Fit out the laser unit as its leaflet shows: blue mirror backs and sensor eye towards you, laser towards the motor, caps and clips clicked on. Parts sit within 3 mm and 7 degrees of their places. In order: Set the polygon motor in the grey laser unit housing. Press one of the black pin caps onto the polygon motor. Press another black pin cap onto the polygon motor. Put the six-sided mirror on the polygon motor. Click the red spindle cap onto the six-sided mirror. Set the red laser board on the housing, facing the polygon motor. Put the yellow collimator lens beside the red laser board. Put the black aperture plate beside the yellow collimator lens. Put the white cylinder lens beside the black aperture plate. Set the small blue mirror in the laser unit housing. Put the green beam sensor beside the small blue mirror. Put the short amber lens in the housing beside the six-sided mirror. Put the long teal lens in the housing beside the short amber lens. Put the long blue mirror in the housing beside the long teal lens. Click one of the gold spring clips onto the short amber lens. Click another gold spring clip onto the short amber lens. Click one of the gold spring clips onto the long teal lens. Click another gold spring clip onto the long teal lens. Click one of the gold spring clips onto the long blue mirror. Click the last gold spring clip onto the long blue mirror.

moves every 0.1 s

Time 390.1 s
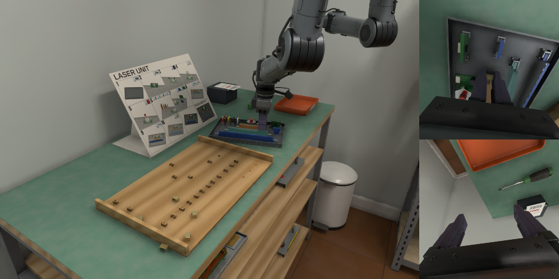C526 R594574620463588531435500424094e643530524 L550619520499600500473500404015e554530437

hold
L500500500
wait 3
L501500500500500500510
L501500500500500500506
hold
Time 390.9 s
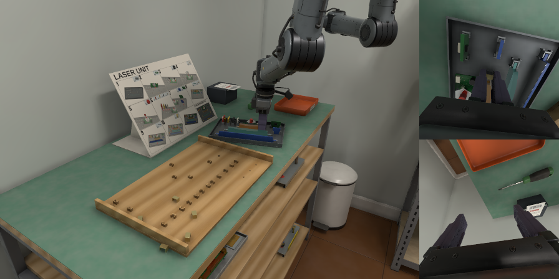C526 R594574620463588531435500424094e643529524 L550619520500600500473500404015e554530437

hold
hold
L499500501
hold
L500495500
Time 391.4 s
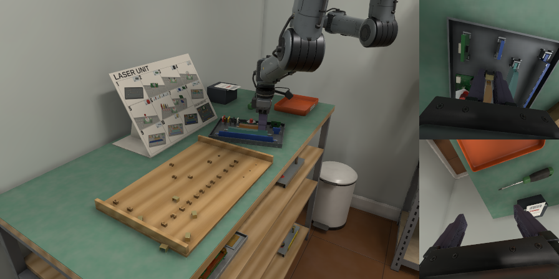C526 R594574620463588531435500424094e643529524 L551619521500600500473500404021e554530437

L500486499
L498480496
L496476493499499500505
L491480482499498500500
L485490469500497500500
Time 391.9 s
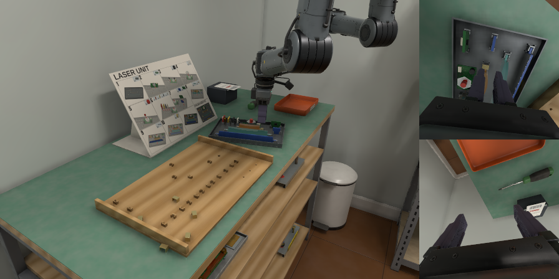C526 R594574620463588531435500424094e643529524 L549608517500600500474500403023e557530431

L479498455500495500500
L475500447500494500500
L473500444500494500500
L472501443500494500500
L472501444500494500500e519488470
